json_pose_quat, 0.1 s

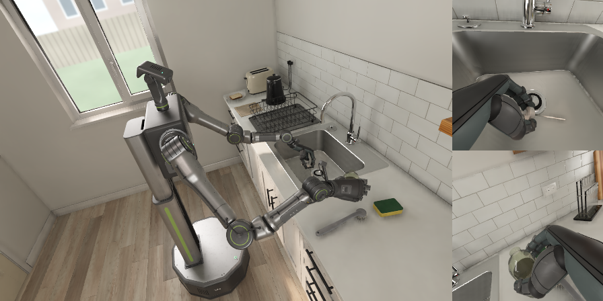R 768 -499 1078, 55 61 -57, 77 -64 5, 54, tips 18 12 148, 25 84 150, 4 84 150, -15 76 144, -33 77 130. L 807 -46 803, -10 -56 -82, -97 -14 21, 22, tips 17 -33 148, 30 -72 150, 8 -74 151, -12 -52 66, -26 -50 60. Camera 215 -1166 1880, 7 82 -57, 96 -21 -19
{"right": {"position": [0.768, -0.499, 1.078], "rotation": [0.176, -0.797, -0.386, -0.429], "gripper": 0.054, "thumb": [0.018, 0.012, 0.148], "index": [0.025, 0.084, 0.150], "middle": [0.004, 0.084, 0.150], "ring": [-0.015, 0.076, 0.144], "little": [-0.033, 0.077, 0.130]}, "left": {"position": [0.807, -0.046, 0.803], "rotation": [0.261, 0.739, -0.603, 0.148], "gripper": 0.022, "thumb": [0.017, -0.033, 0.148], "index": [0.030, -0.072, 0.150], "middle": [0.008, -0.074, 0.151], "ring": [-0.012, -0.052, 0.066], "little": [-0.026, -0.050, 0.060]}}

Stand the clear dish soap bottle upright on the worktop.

{"right": {"position": [0.759, -0.569, 1.075], "rotation": [0.177, -0.806, -0.371, -0.425], "gripper": 0.039, "thumb": [0.019, 0.041, 0.144], "index": [0.024, 0.068, 0.146], "middle": [0.005, 0.073, 0.147], "ring": [-0.014, 0.075, 0.144], "little": [-0.033, 0.078, 0.130]}, "left": {"position": [0.809, -0.041, 0.783], "rotation": [0.258, 0.741, -0.602, 0.147], "gripper": 0.007, "thumb": [0.022, -0.054, 0.142], "index": [0.026, -0.058, 0.145], "middle": [0.007, -0.064, 0.146]}}
